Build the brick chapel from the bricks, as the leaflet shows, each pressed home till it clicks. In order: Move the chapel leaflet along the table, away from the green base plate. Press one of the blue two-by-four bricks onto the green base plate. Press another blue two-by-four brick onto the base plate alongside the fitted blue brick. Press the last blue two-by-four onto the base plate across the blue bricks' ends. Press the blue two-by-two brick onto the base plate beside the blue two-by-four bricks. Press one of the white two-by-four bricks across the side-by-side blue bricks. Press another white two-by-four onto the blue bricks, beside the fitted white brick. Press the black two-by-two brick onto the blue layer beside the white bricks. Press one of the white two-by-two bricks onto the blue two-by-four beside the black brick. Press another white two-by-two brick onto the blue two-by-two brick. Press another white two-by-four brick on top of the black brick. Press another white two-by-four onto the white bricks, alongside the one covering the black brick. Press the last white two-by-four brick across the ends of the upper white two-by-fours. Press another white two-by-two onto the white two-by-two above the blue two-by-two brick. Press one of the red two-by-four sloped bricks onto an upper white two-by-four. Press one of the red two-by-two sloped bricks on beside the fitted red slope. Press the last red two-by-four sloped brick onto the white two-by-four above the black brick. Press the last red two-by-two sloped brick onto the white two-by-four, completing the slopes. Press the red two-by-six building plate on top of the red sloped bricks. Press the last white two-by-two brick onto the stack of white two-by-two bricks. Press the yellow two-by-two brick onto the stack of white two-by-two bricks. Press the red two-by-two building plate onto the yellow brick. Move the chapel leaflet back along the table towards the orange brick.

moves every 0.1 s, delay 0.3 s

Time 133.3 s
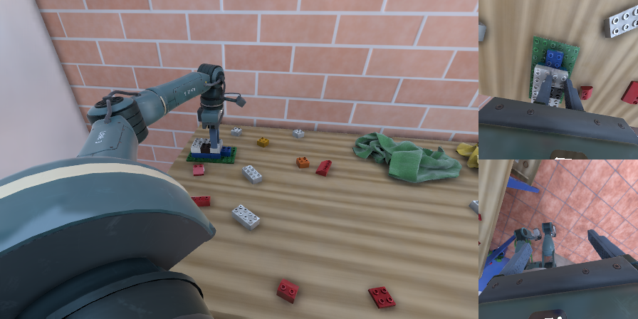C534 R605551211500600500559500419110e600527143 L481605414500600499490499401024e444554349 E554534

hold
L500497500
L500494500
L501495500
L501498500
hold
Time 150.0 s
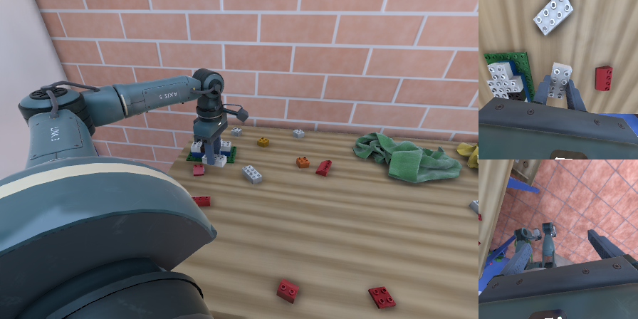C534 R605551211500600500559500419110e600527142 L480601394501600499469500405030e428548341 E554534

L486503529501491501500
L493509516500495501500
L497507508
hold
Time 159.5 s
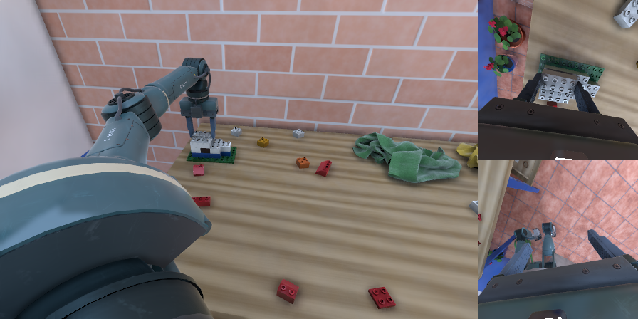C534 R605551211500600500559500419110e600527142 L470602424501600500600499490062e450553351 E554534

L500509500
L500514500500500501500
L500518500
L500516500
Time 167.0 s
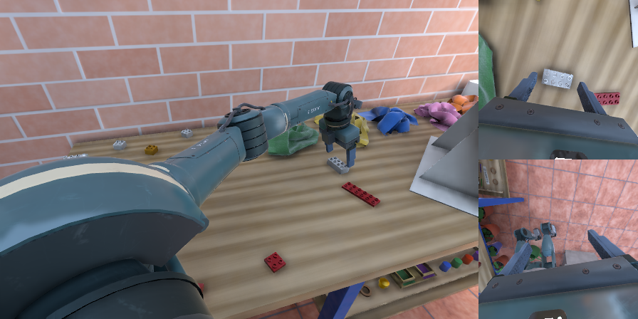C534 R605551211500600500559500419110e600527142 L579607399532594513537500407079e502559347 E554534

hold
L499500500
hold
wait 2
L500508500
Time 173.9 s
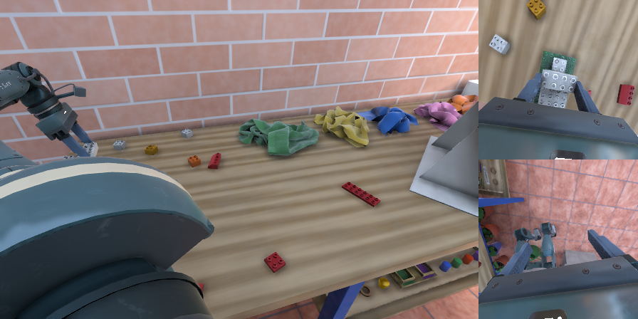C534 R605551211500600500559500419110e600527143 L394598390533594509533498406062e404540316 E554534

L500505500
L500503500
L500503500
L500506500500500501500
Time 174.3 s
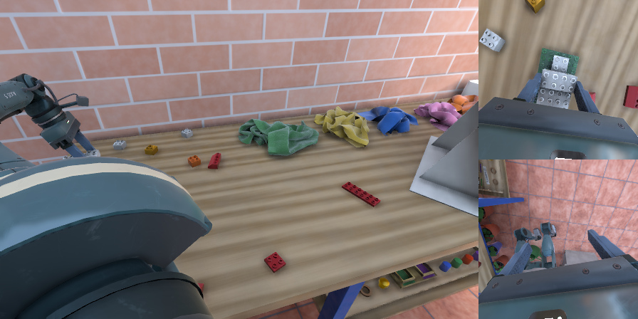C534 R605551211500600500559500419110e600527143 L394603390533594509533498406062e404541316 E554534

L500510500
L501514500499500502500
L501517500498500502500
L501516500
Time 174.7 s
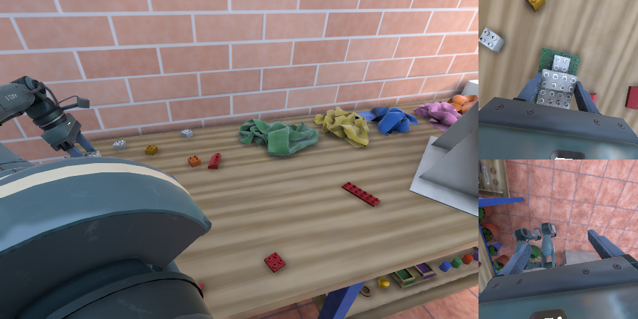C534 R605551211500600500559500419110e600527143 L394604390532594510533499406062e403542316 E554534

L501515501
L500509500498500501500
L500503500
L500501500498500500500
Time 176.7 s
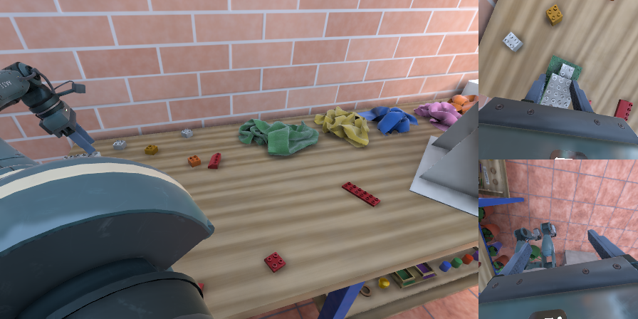C534 R605551211500600500559500419110e600527143 L394595397534592519554498416047e406539318 E554534

L500504524504483498500
L500505525504483498500
L499505524503483498500
L500504524504483498500
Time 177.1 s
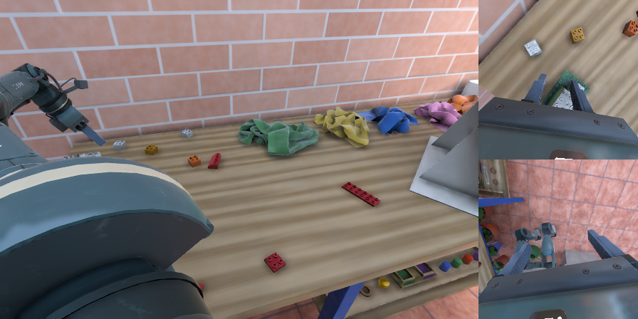C534 R605551211500600500559500419110e600527142 L395597408531590532574498433047e408543322 E554534

L499505524504483499500
L499505523504483499500
L498507523504482499500
L498509521504482500500
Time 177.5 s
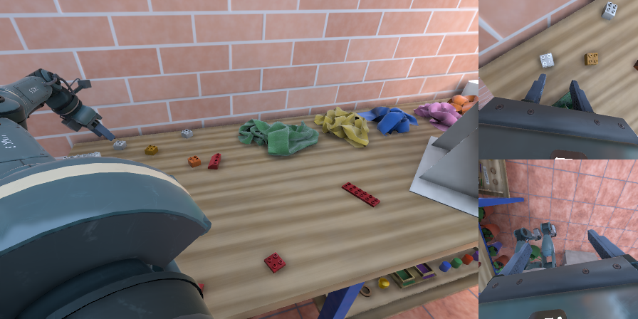C534 R605551211500600500559500419110e600527142 L394599418523587543589499455047e411544326 E554534

L498511520504483500500
L498513514504486500500
L498514508503489500500
L499509503502494500500
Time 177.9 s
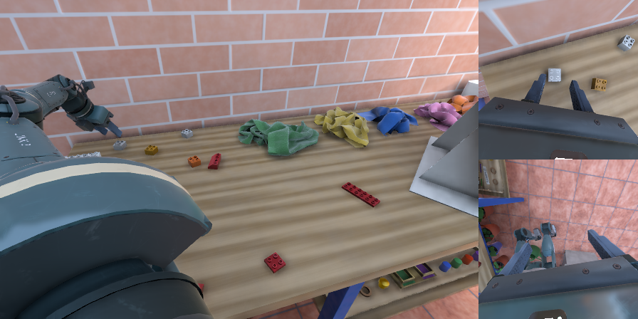C534 R605551211500600500559500419110e600527142 L394602427513584552597499477047e413545329 E554534

hold
hold
L500509498
L501518498
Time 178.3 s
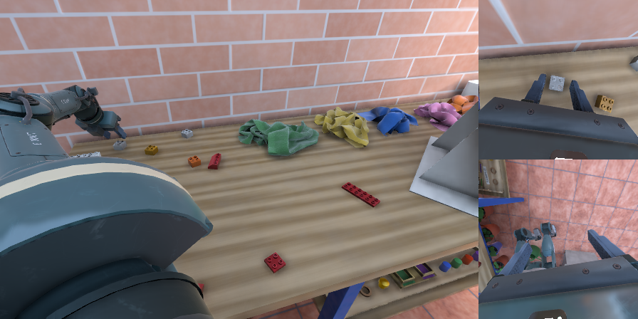C534 R605551211500600500559500419110e600527142 L394607431504582557600500493047e414546330 E554534

L501519499499500500500
L500516499
L500509500
hold
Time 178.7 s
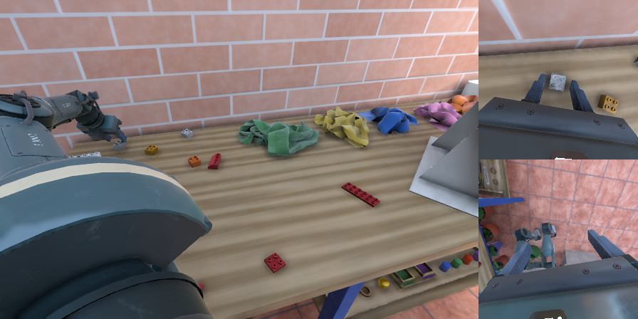C534 R605551211500600500559500419110e600527142 L394611431504582557600500493047e414547330 E554534

hold
L500500500500500501460
L500500500500500501460
L500500499500500500460
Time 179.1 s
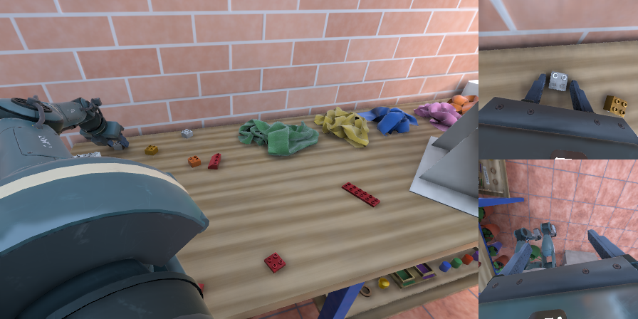C534 R605551211500600500559500419110e600527142 L394615431504582557600500493047e416549332 E554534

L500500499500499500465
L500500500
L500500500500500500500
L500500500
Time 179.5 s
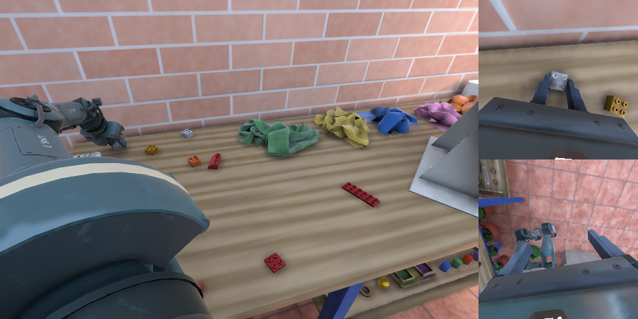C534 R605551211500600500559500419110e600527142 L394615431504582557600500493031e416548331 E554534

hold
hold
hold
L499491500500494499500
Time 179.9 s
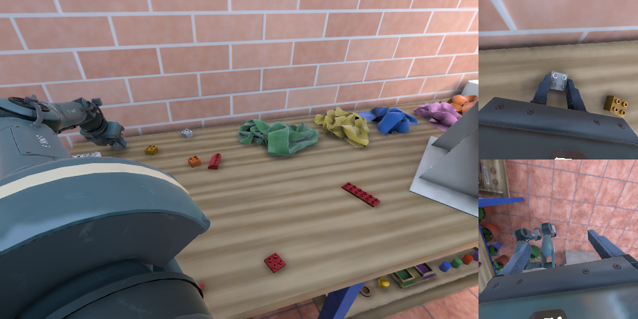C534 R605551211500600500559500419110e600527142 L394615431503582557600501494030e415548331 E554534

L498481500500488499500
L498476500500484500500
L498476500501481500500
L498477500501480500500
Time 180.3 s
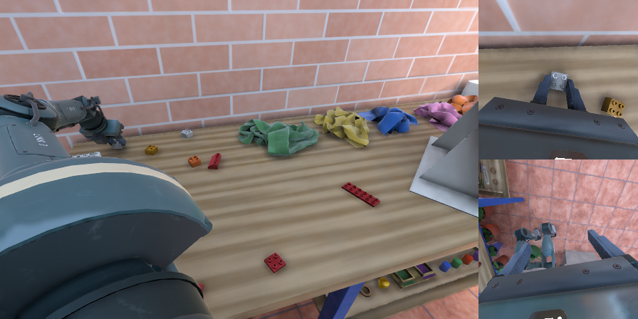C534 R605551211500600500559500419110e600527142 L393612431500582557600500500030e415547331 E554534

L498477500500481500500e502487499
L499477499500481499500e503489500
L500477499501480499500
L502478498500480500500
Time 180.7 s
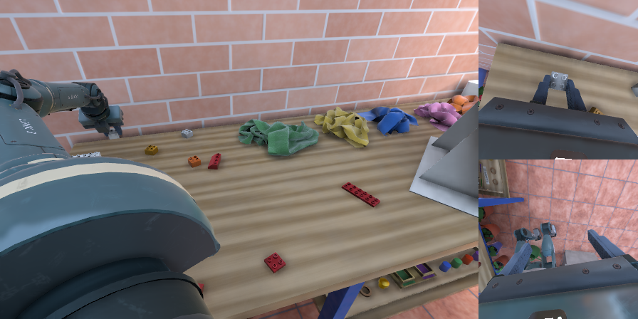C534 R605551211500600500559500419110e600527143 L392601430482582554595501530031e414537329 E554534

L505480498500481500500
L510484497500481500500
L514487495500480499500
L517494493500480499500
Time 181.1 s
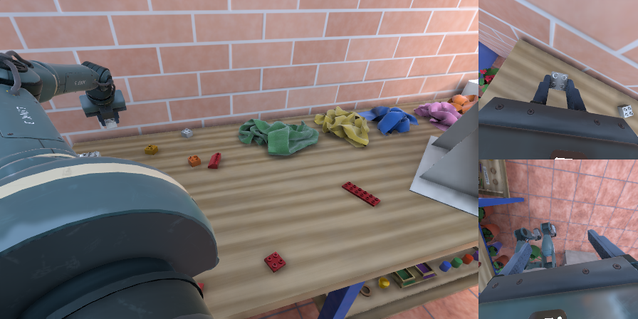C534 R605551211500600500559500419110e600527143 L393591430467582547582501557030e417531330 E554534

L517499490500481500500
L514502484500481500500e502499502
L510502479500481500500
L506502477500480500500
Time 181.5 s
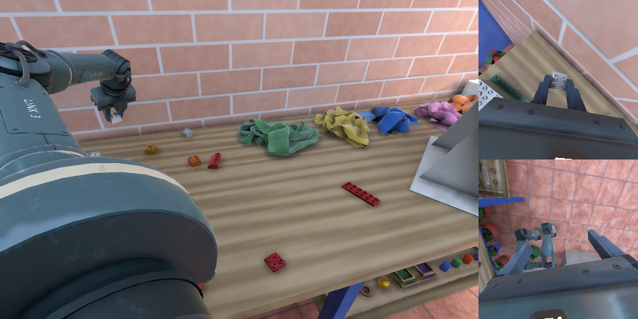C534 R605551211500600500559500419110e600527143 L400587427455582535562500578030e421530333 E554534

L503502475500480500500
L502502475500481499500
L500502474500481499500
L499502474500481500500
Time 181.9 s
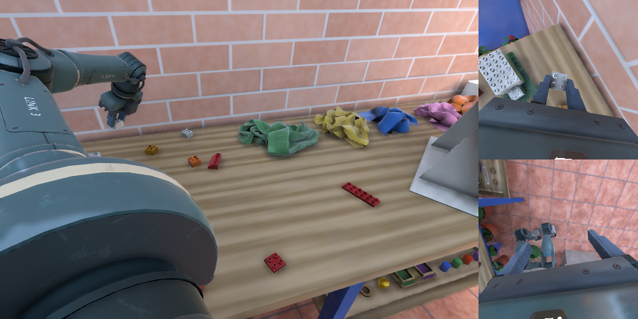C534 R605551211500600500559500419110e600527142 L403588417446582521537500593030e421528332 E554534

L499502475500480500500
L499503475500480500500
L499505475499481500500
L499507476499481500500
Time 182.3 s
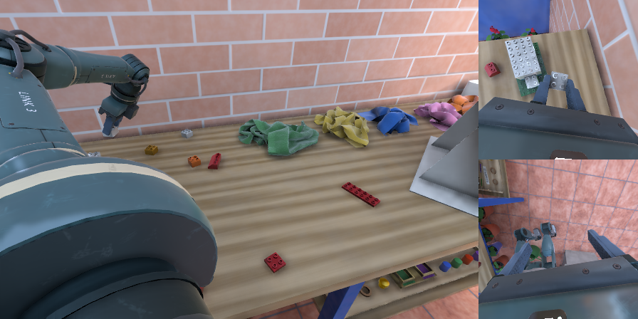C534 R605551211500600500559500419110e600527142 L402589407443582508512500599030e420526331 E554534

L500510478500481500500
L501513484500484499500
L500515490500487499500
L500510496500492500500
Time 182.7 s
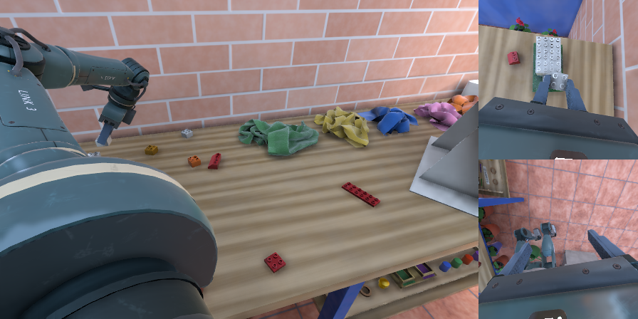C534 R605551211500600500559500419110e600527142 L402591396443581490483500598030e420525331 E554534

hold
hold
L500500500
hold
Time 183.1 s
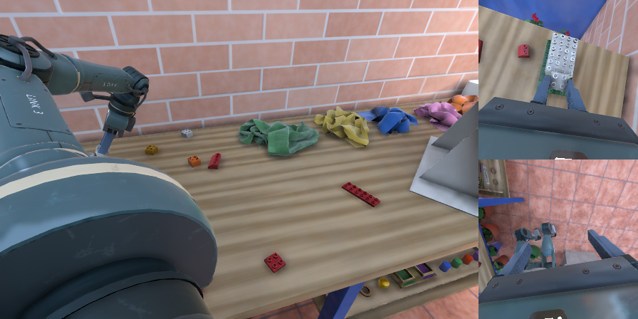C534 R605551211500600500559500419110e600527142 L402596392446582481467500594030e421527332 E554534

L499502500
L498504501
L498508501
L499512500
L499512500
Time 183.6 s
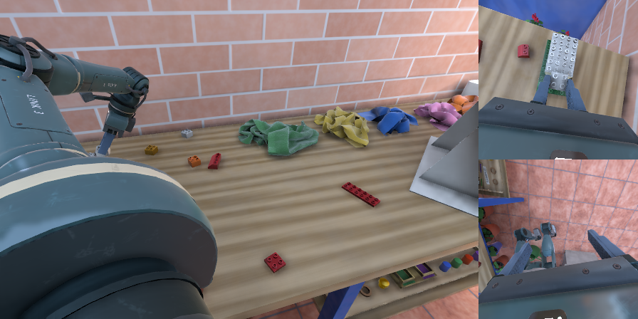C534 R605551211500600500559500419110e600527142 L402597393446582481467500594030e421528333 E554534

L499509500
L499506500
L499504500
L500504500
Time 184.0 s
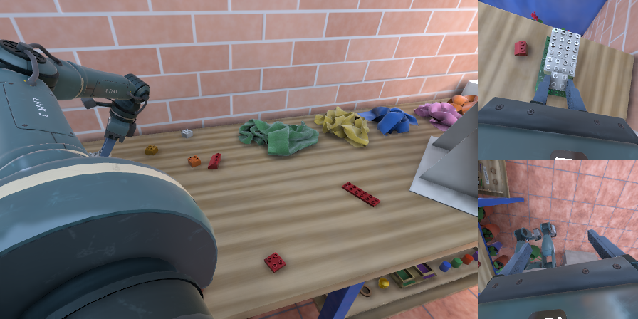C534 R605551211500600500559500419110e600527142 L401601393446582481467500594030e421529333 E554534

L500504500
L499506500
L499509500500500499500
L498512499501500498500
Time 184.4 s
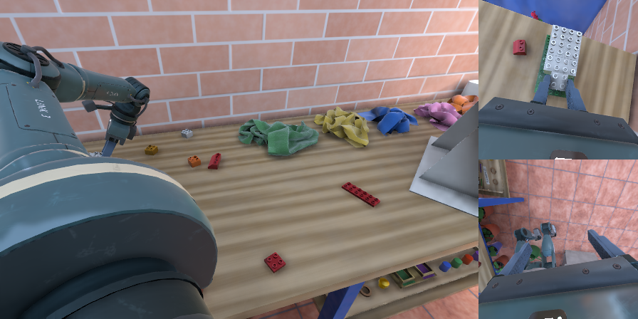C534 R605551211500600500559500419110e600527143 L401603393445582481467500594030e421530334 E554534

L498513499
L498514500
hold
L500509501500501499500
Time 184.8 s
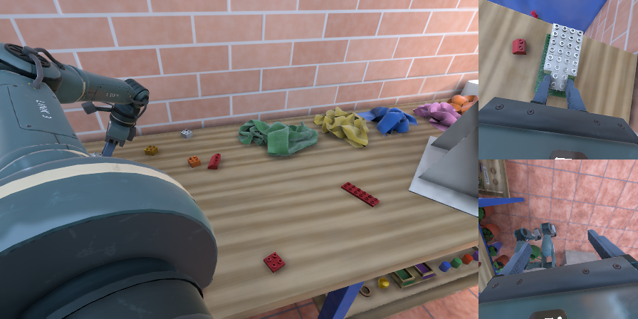C534 R605552211500600500559500419110e599527143 L400603393446582482467499594030e421530334 E554534

L501504501500501500500
L501502501500500500500
hold
hold
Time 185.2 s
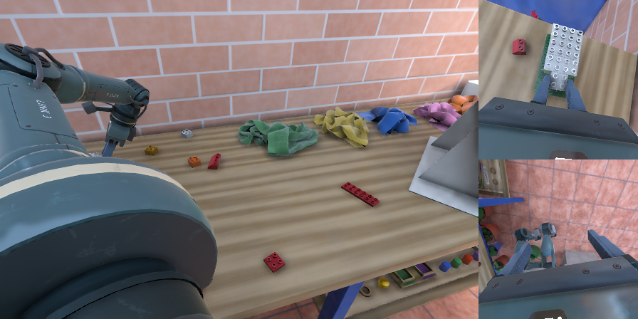C534 R605552211500600500559500419110e600527143 L401603393446582482467499594030e421530334 E554534

L500505500
L499508500500500499500
L499512500500501498500
L498516500500501498500
L498517500
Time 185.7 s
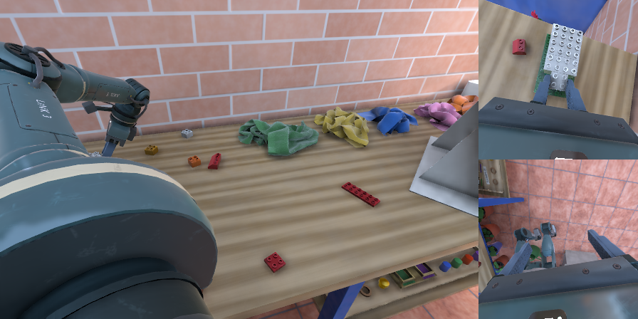C534 R605551211500600500559500419110e600527143 L401603393446582481467499594030e421530334 E554534

L499516500
L500510500500500499500
L501504501499500500500e499503499
L501502501e498505500
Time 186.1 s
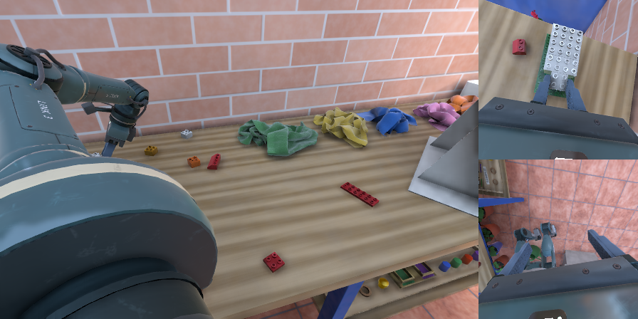C534 R605552211500600500559500419110e599527143 L400604393446582481467500594030e421531335 E554534

Le499502500
hold
hold
L501502500500500500510
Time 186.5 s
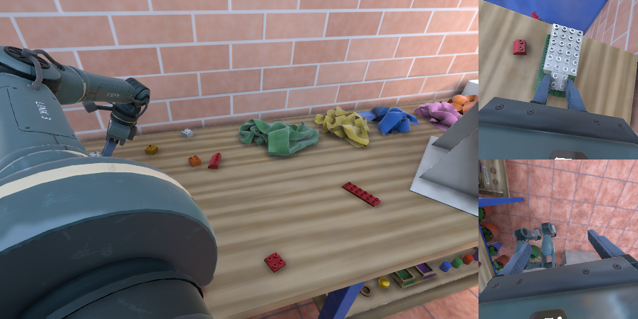C534 R605551211500600500559500419110e600527143 L401603393445582480467500594030e421531334 E554534

L501502500500500500508
hold
hold
L500499500
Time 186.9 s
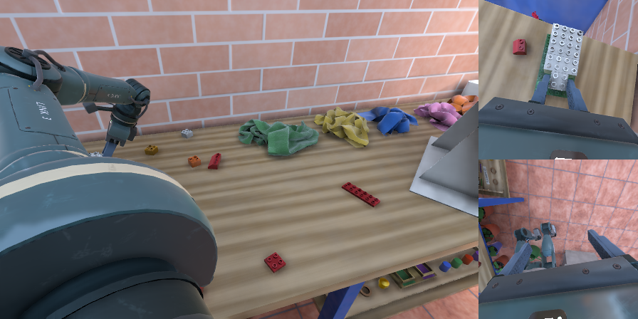C534 R605551211500600500559500419110e600527142 L401604392445581480467501594038e421531334 E554534

L500494500
L500489500
L500488500
L500490500501500499500
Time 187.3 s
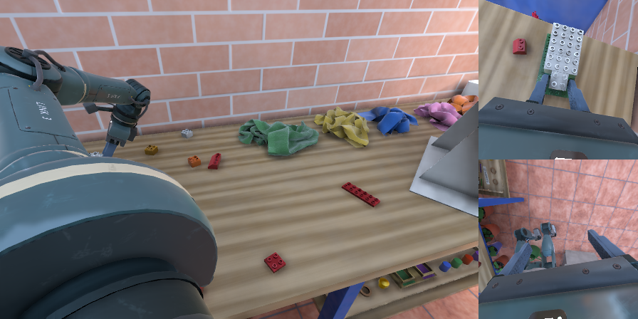C534 R605551211500600500559500419110e600527142 L401603392445582480467500594038e421531334 E554534

L500495500503501494500
L499500500504501488500
L499501500505500485500
L499502500506500485500
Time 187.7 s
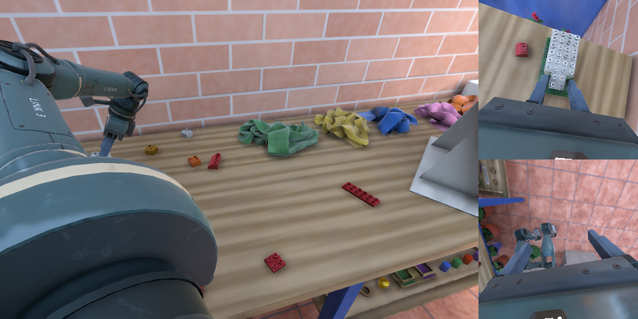C534 R605551211500600500559500419110e600527142 L401599392448584482467500594038e420528332 E554534

L500502500506500485500
L500501500505500484500
L500501501505500484500
L499500501506500485500
